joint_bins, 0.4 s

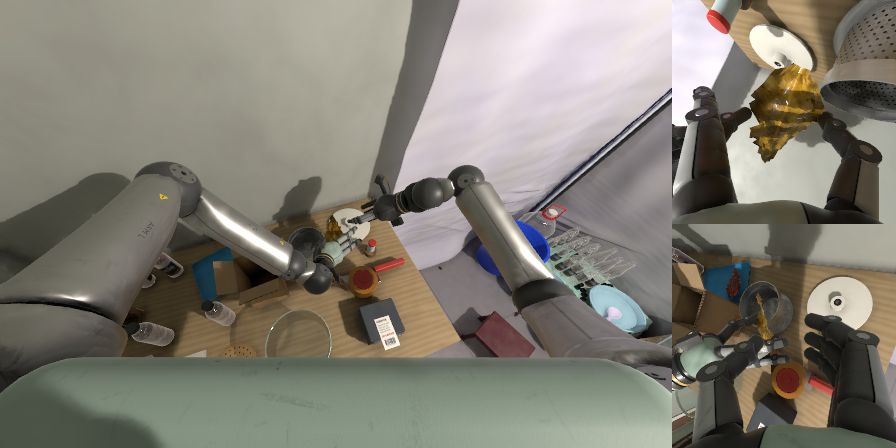R joints 31 32 -26 101 -77 -23 169, 564 -85 276, 28 60 -75, 68 -68 -29, 47, tips 0 -33 145, 23 32 146, 0 32 146, -23 32 146. L joints 79 13 -140 106 10 -74 56, 534 6 179, 82 -18 -55, -2 94 -34, 77, tips 0 50 145, 23 -84 143, 0 -46 146, -23 -81 144. Torso joints 933. Base. Head 0 54. Camera 129 -3 849, 58 0 -82, 0 -100 0

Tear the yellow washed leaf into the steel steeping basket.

158 126 92 98 125 165 122 97 128 128 128 128 128 128 128 128 128 128 128 128 127 124 125 125 131 127 129 127 128 128 128 128 128 128 128 128 128 128 128 128 128 128 128 128 128 128
